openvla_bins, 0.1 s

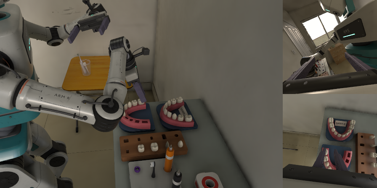R 6 10 986, 33 72 61, 12 60 -79, 34. L -225 -237 909, -6 65 -76, -95 19 24, 128. Base. Camera 690, 2 -80 -60

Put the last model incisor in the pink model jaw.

133 136 118 127 146 142 68 128 128 128 128 128 128 255 128 128 128
